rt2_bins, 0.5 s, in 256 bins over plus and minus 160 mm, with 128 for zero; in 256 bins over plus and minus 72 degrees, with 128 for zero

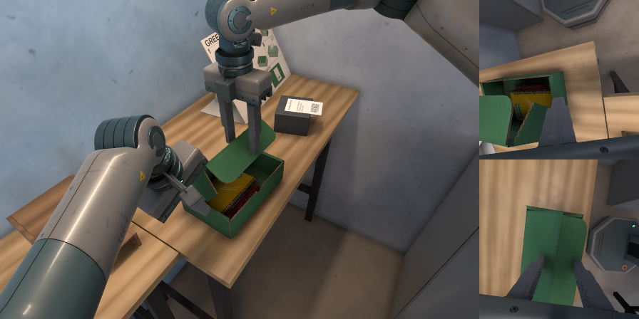R 634 -97 179, -5 0 -100, -100 4 5, 55. L 636 55 103, -1 -37 -93, 4 93 -37, 0. Base. Camera 353 309 574, 43 -60 -67, -83 -56 -3

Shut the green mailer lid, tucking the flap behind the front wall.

0 124 128 116 127 119 128 146 125 122 107 128 128 128 255 128 128 128
